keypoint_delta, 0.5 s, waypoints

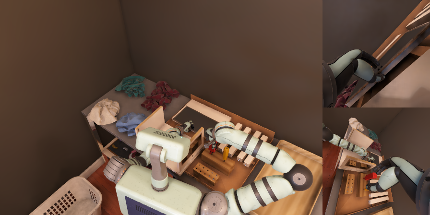R 141 952 736, 0 100 0, -25 0 97, 40, tips 13 13 104, 18 66 106, 3 66 106. L 81 1319 1155, 38 82 43, -55 57 -61, 27, tips 12 -20 105, 18 -59 106, 4 -60 105. Base. Camera 1373, -6 69 72, 100 9 0

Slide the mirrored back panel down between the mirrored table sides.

R500500500501500495499500504t500499500i500500500m499500499 L502500502505494507493507493t500494500i500506500m500505500 B500500500
